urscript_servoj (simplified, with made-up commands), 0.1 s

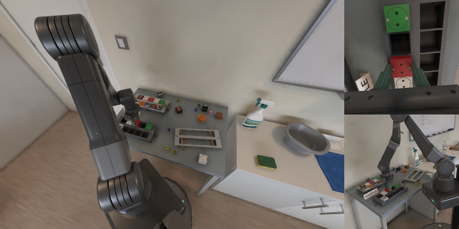R joints 23 46 102 0 32 -52, 424 -229 58, 0 0 -100, -48 88 0, 41. Torso joints 480. Base. Head -43 50. Camera -112 -54 737, 47 -44 -76, -69 -73 0
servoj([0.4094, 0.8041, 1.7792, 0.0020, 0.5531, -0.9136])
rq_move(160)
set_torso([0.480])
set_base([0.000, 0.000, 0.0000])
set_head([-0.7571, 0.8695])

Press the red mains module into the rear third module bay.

servoj([0.4091, 0.8299, 1.7789, -0.0049, 0.5303, -0.9083])
rq_move(186)
set_base([0.000, 0.000, -0.0001])
